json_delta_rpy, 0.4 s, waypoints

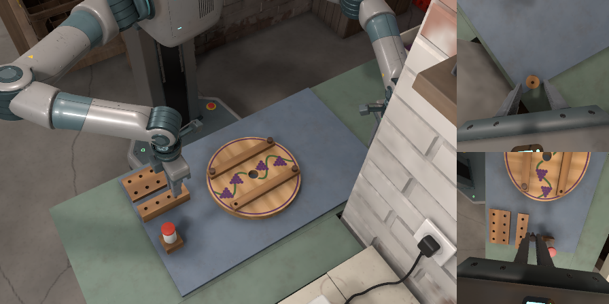R 541 -405 933, -1 -1 -100, 99 -17 -1, 16. L 789 148 852, -1 0 -100, -85 53 1, 58. Base. Camera 1108 -698 1966, -44 37 -81, 65 76 -1

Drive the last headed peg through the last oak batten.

{"right": {"position": {"x": 93.3, "y": 121.3, "z": -18.1}, "rotation": {"roll": 0.3, "pitch": -0.5, "yaw": 0.0}, "grip": 0.06}, "left": {"position": {"x": -0.1, "y": 0.0, "z": 0.0}, "rotation": {"roll": -0.1, "pitch": 0.0, "yaw": 0.0}}}
